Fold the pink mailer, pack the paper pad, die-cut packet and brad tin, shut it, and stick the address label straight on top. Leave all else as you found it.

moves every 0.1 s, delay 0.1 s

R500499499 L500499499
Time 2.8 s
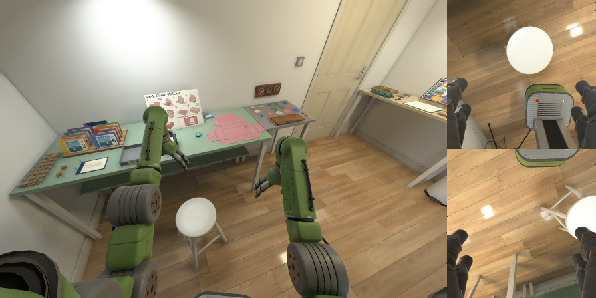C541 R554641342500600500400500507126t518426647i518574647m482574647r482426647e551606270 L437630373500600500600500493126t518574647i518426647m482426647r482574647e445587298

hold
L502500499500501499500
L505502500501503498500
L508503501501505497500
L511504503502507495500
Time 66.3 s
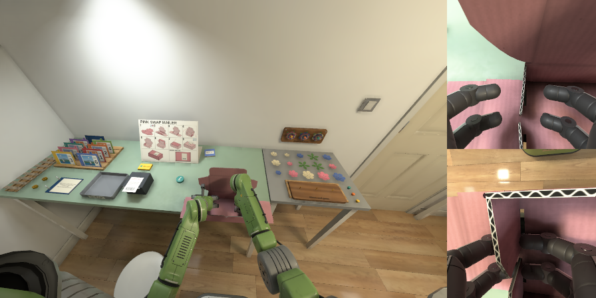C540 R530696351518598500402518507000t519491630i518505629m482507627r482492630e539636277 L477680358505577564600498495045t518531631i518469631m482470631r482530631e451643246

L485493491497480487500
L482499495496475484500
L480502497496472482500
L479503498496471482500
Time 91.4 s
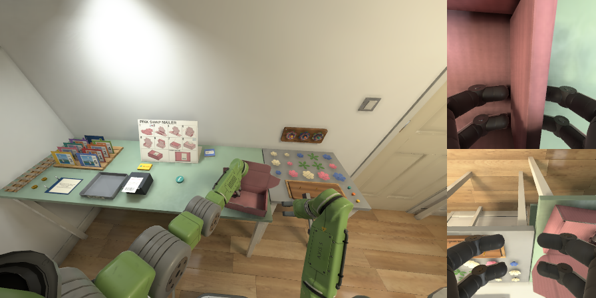C541 R576654329503591541400500507034t518475630i518525631m482525631r482475631e550636241 L506695378482598509405480526031t518524630i518477627m482476629r482523630e482616306

Li500487505
L498504497r500501500
L498501497500500500500m500497502
L498497496499500499500i500492505m500499502
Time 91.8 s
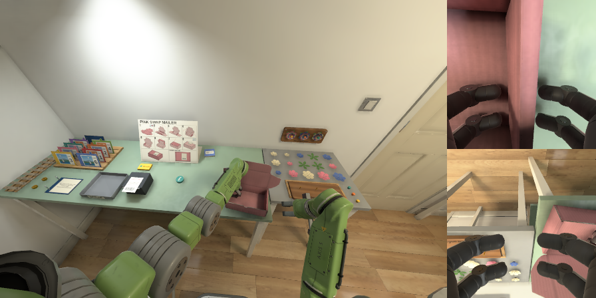C541 R576654329503591541400500507034t518475630i518525631m482525631r482475631e550636241 L506695378482598509405481526039t518525631i518470629m482469631r482525631e482616306

R499499499 L498486495499500496500i500494504m500501501
L497474495499500494500i500497503m500505500
L497464494499500492500i500507499m500506499
L497460493498500492500i500511497
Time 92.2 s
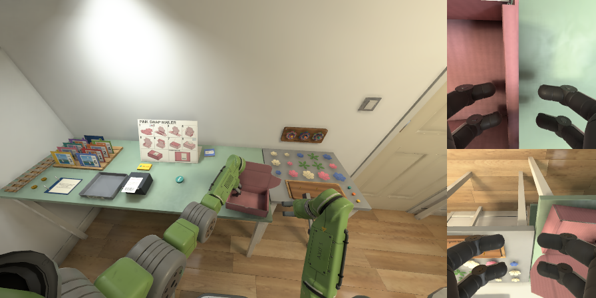C541 R576654328502591541400500507034t518475630i518525631m482525631r482475631e550636240 L506687376489599507404488526045t518525631i518464634m482471632r482525631e479620302

L498467494498500494500
L499477497498500496500
L499488498
hold
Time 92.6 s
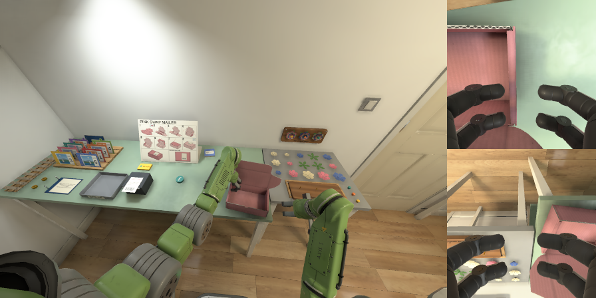C541 R576654329503591541400500507034t518475630i518525631m482525631r482475631e550636241 L506675374497600505404496526035t518525631i518474631m482474631r482525631e476620301

hold
hold
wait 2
R499499498 L499499499
R499499497 L498498498
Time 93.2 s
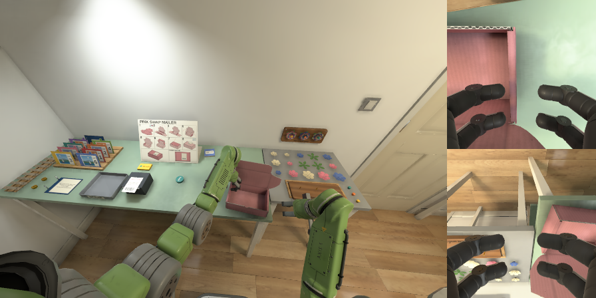C541 R576654328503591541400500507034t518475630i518525631m482525631r482475631e550636241 L506675374497600505404496526034t518525631i518474631m482474631r482525631e476620301

R499499497
hold
hold
R500499499
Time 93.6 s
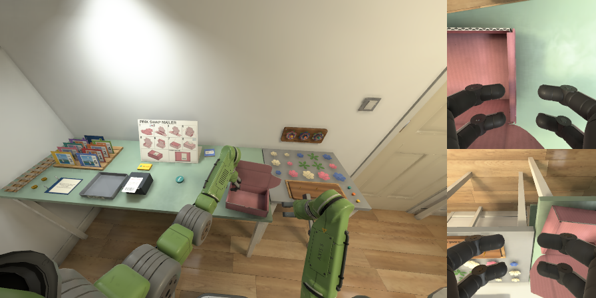C541 R576654328503591541400500507034t518475630i518525631m482525631r482475631e550636240 L505674374497600505404496526034t518525631i518474631m482474631r482525631e475620301

hold
Rt500496504i500504504m500504504r500496504
Rt500484513i500517513m500517513r500483513
Rt500467516i500535516m500534516r500465516
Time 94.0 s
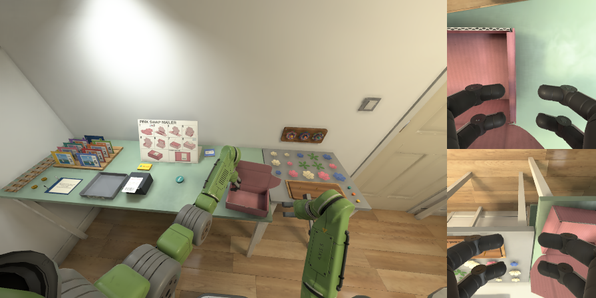C541 R576654328503591541400500507040t518472633i518528633m482528634r482472634e550636240 L505674373497600504404496526034t518525631i518474631m482474631r482525631e475620300

Rt500461511i500537511m500537511r500463511
Rt500472503i500530503m500529503r500471503
Rt500484499i500516499m500516499r500484499
hold
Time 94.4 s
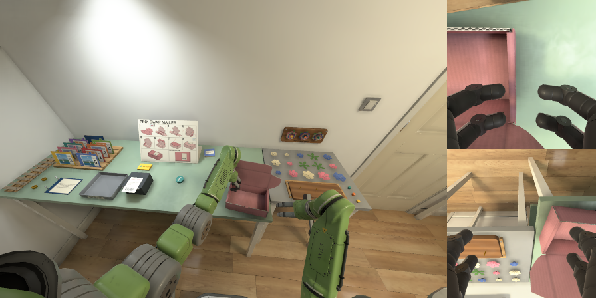C541 R576654328503591541400500507124t518430647i518571647m482570647r482430647e550636240 L505674374497600505404496526034t518525631i518474631m482474631r482525631e475620301

hold
hold
Lt500504504i500497504m500497504r500504504
Lt500516512i500484513m500483513r500517513
Lt500534516i500466516m500466516r500535516
